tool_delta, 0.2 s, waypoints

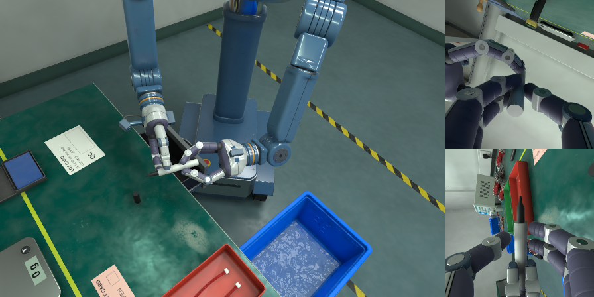R -79 582 397, 29 34 -89, -17 94 30, 21, tips 0 -19 146, 12 18 147, -12 18 147. L -31 589 404, -94 -7 -33, 29 34 -89, 2, tips 0 12 145, 12 -6 145, -12 -9 147. Camera 1461, 7 78 62, 100 -9 0

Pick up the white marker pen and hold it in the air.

R500500493500500500509t500493500i500508500m500508500 L500499500500500500498t500483492i500511495m500516493
